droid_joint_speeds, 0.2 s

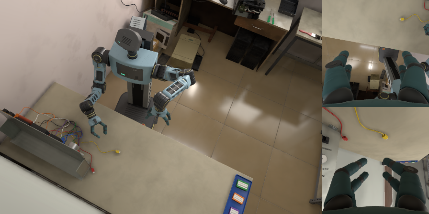R joints 19 -1 -7 110 35 -82 -123, 559 -54 166, 54 63 -56, -77 63 -3, 34, tips 18 -25 131, 19 25 131, -19 25 131, -19 -25 131. L joints 153 40 -129 74 -50 109 -65, 454 300 461, 0 0 -100, 0 -100 0, 112, tips 19 66 131, 19 -66 131, -19 -66 131, -19 66 131. Torso joints 644. Base. Camera 1040 372 1730, -46 -5 -89, -27 96 8

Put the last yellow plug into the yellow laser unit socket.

[0.71, -0.19, -0.33, -1.39, 0.34, 0.02, -0.70, 0.70, 0.000, 0.000, 0.000, 0.000, 0.000, 0.000, 0.000, 0.000, 0.000, 0.000, 0.000, 0.000, 0.00, -0.01, 0.00, -0.01, 0.00, 0.01, 0.00, 0.00, 0.000, 0.000, 0.000, 0.000, 0.000, 0.000, 0.000, 0.000, 0.000, 0.000, 0.000, 0.000, -0.002, 0.000, 0.000, 0.00]
